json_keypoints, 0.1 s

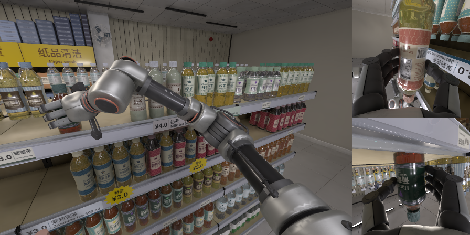R 651 62 1510, 76 55 -34, -58 81 1, 61, tips 0 -40 145, 23 36 147, 0 39 147, -23 41 146. L 486 154 1145, 36 -92 -16, 93 37 0, 49, tips 0 36 145, 23 -30 146, 0 -31 146, -23 -32 147. Base. Camera 133 -43 1649, 83 -44 -35, -47 -88 0
{"right": {"points": [559.6, -3.5, 1551.3, 674.7, 29.4, 1509.8, 627.3, 95.4, 1510.3], "thumb": [0.0, -39.8, 144.9], "index": [23.0, 36.0, 146.9], "middle": [0.0, 39.1, 146.5], "ring": [-23.0, 40.5, 146.3]}, "left": {"points": [443.0, 264.3, 1164.5, 518.5, 166.7, 1145.4, 454.4, 141.4, 1145.4], "thumb": [0.0, 35.8, 144.6], "index": [23.0, -30.4, 146.5], "middle": [0.0, -30.8, 146.5], "ring": [-23.0, -31.7, 146.5]}, "base": [0.0, 0.0, 0.000]}

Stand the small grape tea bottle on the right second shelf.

{"right": {"points": [559.1, -3.7, 1551.5, 673.6, 30.0, 1510.1, 627.4, 94.4, 1510.5], "thumb": [0.0, -38.3, 144.9], "index": [23.0, 35.0, 146.8], "middle": [0.0, 40.1, 146.5]}, "left": {"points": [442.7, 264.4, 1165.6, 511.4, 164.2, 1146.5, 461.0, 144.3, 1146.6], "thumb": [0.0, 11.8, 138.0], "index": [23.0, -17.3, 143.7], "middle": [0.0, -17.7, 143.7], "ring": [-23.0, -18.5, 143.5]}, "base": [0.0, -0.2, 0.000]}
